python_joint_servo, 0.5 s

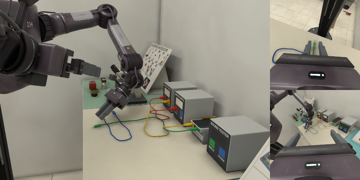R joints -30 73 54 118 -66 53 -120, 395 -257 338, 20 92 -34, 97 -24 -7, 110. L joints 106 41 -141 102 -42 55 -172, 331 152 50, -61 -48 -63, -61 79 0, 26. Torso joints 674. Base. Camera 590 -699 433, -13 95 -30, 99 13 0
right.servo_j([-0.519, 1.275, 0.950, 2.062, -1.152, 0.933, -2.093])
right.gripper.move(0.110)
left.servo_j([1.853, 0.719, -2.464, 1.773, -0.738, 0.960, -3.008])
left.gripper.move(0.026)
torso.move(0.674)
base.move(0.000, 0.000, 0.000)

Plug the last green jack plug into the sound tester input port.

right.servo_j([-0.518, 1.277, 0.949, 2.061, -1.151, 0.934, -2.092])
left.servo_j([1.798, 0.663, -2.479, 1.740, -0.693, 0.945, -3.021])
torso.move(0.673)
